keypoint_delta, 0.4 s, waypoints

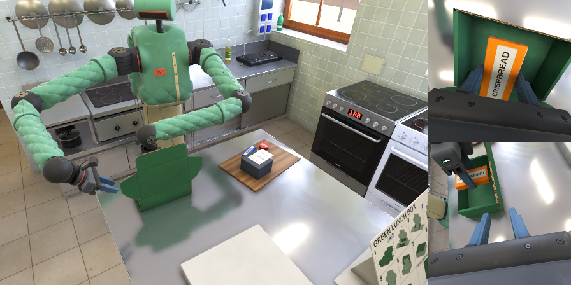R -380 743 775, 63 69 35, 48 0 -87, 36. L -262 815 931, 0 100 1, 87 0 49, 57. Base. Camera 938, 1 57 82, 100 -1 0

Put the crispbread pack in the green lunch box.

R501499500500501501500501501 L475511485495501495503500500
